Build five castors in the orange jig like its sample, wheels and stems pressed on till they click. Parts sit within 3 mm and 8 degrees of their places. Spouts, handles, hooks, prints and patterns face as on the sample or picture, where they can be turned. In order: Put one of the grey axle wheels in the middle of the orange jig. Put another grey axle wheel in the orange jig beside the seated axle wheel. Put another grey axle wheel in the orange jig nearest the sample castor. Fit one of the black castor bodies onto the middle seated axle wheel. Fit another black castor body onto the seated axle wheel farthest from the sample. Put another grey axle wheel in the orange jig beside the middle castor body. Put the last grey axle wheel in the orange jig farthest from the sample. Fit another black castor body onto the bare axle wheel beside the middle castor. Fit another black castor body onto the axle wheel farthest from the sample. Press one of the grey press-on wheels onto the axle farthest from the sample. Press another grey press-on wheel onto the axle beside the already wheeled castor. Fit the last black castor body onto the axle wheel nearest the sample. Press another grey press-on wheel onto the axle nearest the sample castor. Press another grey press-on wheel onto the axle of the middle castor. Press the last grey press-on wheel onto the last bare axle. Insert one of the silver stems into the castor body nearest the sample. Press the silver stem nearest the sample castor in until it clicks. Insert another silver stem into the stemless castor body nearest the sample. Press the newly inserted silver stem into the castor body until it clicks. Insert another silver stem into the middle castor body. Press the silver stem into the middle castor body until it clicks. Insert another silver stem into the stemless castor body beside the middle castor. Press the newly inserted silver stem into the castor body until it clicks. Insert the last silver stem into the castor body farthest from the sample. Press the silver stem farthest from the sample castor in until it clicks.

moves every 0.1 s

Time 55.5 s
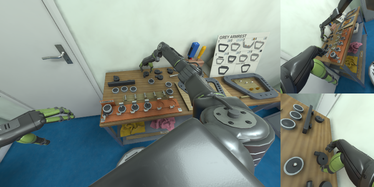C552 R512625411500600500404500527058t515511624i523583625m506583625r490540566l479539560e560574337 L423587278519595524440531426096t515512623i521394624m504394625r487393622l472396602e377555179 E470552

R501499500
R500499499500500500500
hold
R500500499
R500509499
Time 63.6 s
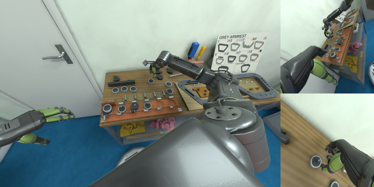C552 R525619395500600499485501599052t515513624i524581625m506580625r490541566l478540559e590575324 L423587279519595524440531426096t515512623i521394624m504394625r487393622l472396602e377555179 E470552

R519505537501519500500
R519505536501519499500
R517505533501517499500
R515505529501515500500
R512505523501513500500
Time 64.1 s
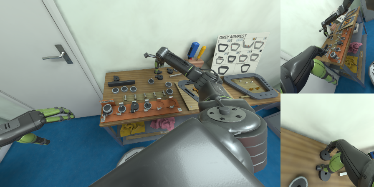C552 R534623414500600499517501599052t515513624i524581625m506580625r490541566l478540559e579579329 L423587278519595524440531426096t515512623i521394624m504394625r487393622l472396602e377555179 E470552

R508504515501509499500
R504501507
hold
hold
hold
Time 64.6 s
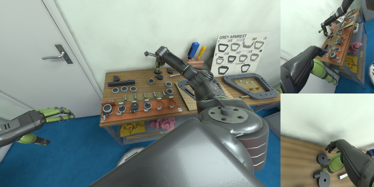C552 R536624418500600500525500597052t515513624i524581625m506580625r490541566l478540559e575579331 L423587278519595524440531426096t515512623i521394624m504394625r487393622l472396602e377555179 E470552

R501509500
R501518501500501501500
R500517500
R500509500
R500503499
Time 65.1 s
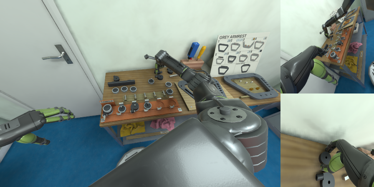C552 R536631419500600500526501597052t515513624i524581625m506580625r490541566l478540559e573582330 L423588278519595524440531426096t515512623i521394624m504394625r487393622l472396602e377555179 E470552

Rt500505500i500494500m501495500
Ri500490500
Rt500505500i500495500m500495500
Rt500499500i500495500m499500500
Rt501516497i499493498m499493498r500500499
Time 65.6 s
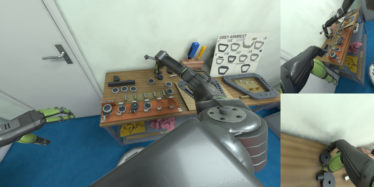C552 R536631419500600500526500597044t515516624i524573626m506576625r490541566l478540559e573582330 L423587278519595524440531426096t515512623i521394624m504394625r487393622l472396602e377555179 E470552

Rt502533491i498485496m500485495r500500497l501500498
R500497499t504545483i497479494m500480493
R500489498500498500500m500480493r500500497l501500497
R499480497500494500500t505543483i498477493m499478492r500500497
R498480491500485500500l500500498e517489497
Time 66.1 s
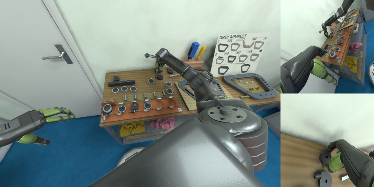C552 R536626418500600500519500598039t516520624i524573625m506575625r490540561l479540556e575580330 L423587278519595524440531426096t515512623i521394624m504394625r487393622l472396602e377555179 E470552

R496484485500476500500t504540485i498478494m499478493r500500497l500500498
R495487480500470500500t503536487i497480495m500481494l500500498
R494488478499467500500t502533490i497483496m500483495r500501497l500501498
R493489476499466500500t502529492i498485497m500485496l500501498
R493490475499465501500t502526493i498486497m500487496r500501498l500501498
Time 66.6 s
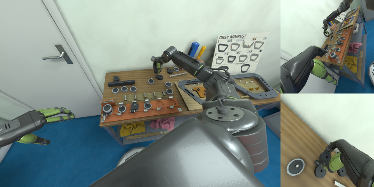C552 R533620407501600500463500593040t516519624i524573626m506575625r490541558l478541553e588575325 L423588278519595524440531426096t515512623i521394624m504394625r487393622l472396602e377555179 E470552

R493490475499465501500t501523494i499487497r500501498
R493491475499465501500t501522495i498488498m500488497l500501499
R493491475499465501500t501523495r499501499l500501499
R493492475499465501500t502527493i498486497m500486496r499501499
R493493475499465501500t502529492i499485496
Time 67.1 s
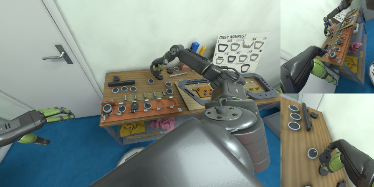C552 R530616396500600500418500557040t515519624i524573626m506574625r490542556l478542551e594572322 L423588279519595524440531426096t515512623i521394624m504394625r487393622l472396602e377555179 E470552

R493493474499464501500
R493492474500464500500t502531491i498485496m500485495r500501500
R493493474500465500500
R493494475499465500500t503531491
R493494475499465500500m499485495
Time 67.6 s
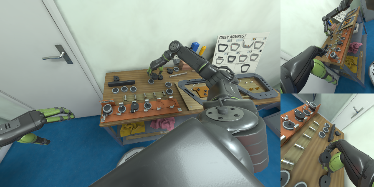C552 R525613381500600500401500488040t515519624i524572625m506574625r490543556l478542551e590573325 L423588279519595524440531426096t515512623i521394624m504394625r487393622l472396602e377555179 E470552

R494495475499465500500
R494495475499466500500e486500509
R493495474499466500500e486499509
R493495474499465500500
R493496474499465500500
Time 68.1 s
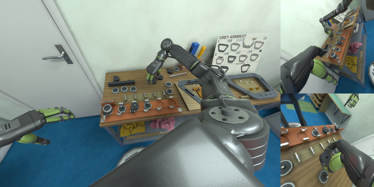C552 R521611368500600500428500430040t515519624i524572625m506574625r490543556l478542551e582574329 L423588279519595524440531426096t515512623i521394624m504394625r487393622l472396602e377555179 E470552

R493497475500466500500e486499508
R493497475500466500500e489490509
R493497474499466500500e490485510
R494498474499466500500e490483510
R494499474499465500500e489484509
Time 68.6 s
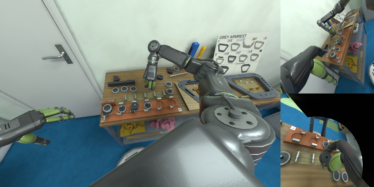C552 R518610354500600501485501401040t515519624i524572625m506574625r490543556l478542551e577569334 L423587278519595524440531426096t515512623i521394624m504394625r487393622l472396602e377555179 E470552

R493499474499465500500e488482509
R493500475499466500500e486483509
R493501475499466500500e484483509
R493502474499466501500e485482508
R494503475499467501500e483479508
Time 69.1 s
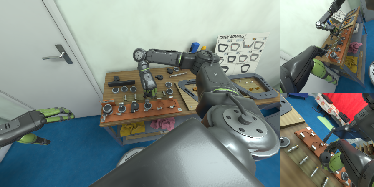C552 R514612341500600500548501412040t515519624i524572625m506574625r490543556l478542551e569559339 L423588278519595524440531426096t515512623i521394624m504394625r487393622l472396602e377555179 E470552

R494504477499468500500e482480507
R495504480499472500500e482482506
R496504483499476500500e482482505 Le499500500
R497505485499478500500e482483503
R497505486500481500500e484488503 Le500501499
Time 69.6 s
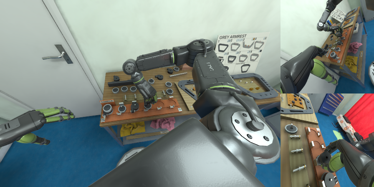C552 R511615331500600500583500445040t515519624i524572625m506574625r490543556l478542551e560549342 L423588279519595524440531426096t515512623i521394624m504394625r487393622l472396602e377554179 E470552

R498503492500488501500e491495502
Re497500500 Le500503501
R501499500
R502500499
hold
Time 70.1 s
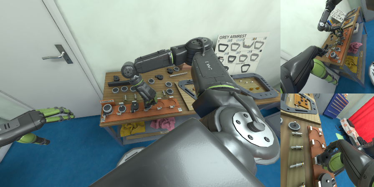C552 R510615330500600500587500451040t515519624i524572625m506574625r490543556l478542551e558548342 L423587278520595524440531426096t515512623i521394624m504394625r487393622l472396602e377555179 E470552

R502503499500500500500
R503507499500499500500
R503508500
R502509500
R501513499
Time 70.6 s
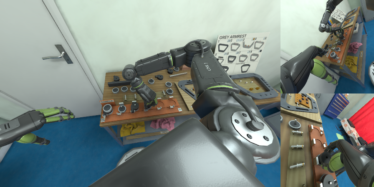C552 R511620330500600500588500452040t515519624i524572625m506574625r490543556l478542551e558549342 L423587279519595524440531426096t515512623i521394624m504394625r487393622l472396602e377555179 E470552

R501515499
R501513499
R501509499
R501504500t502530491
hold
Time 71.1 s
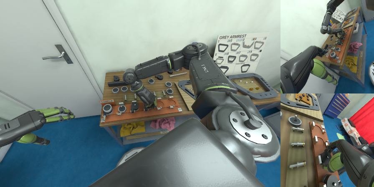C552 R511625330500600500588500452040t515519624i524572625m506574625r490543556l478542551e557553342 L423587279519595524440531426096t515512623i521394624m504394625r487393622l472396602e377555179 E470552

R501501499
hold
R501499500
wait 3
Rt502526493i499487497m500487496
Rt500511498i499495499m500494499
